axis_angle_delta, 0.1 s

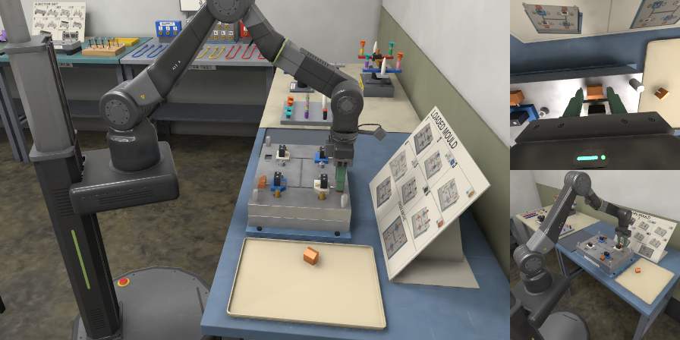R 576 -344 112, 0 0 -100, -40 -92 0, 44. Base. Camera 104 -1207 687, 23 84 -49, 96 -28 -2

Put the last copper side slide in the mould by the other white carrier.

position: -0.4 -0.5 2.2; rotation: 0.04 0.04 1.00 1.5
base: 0.0 0.0 0.0
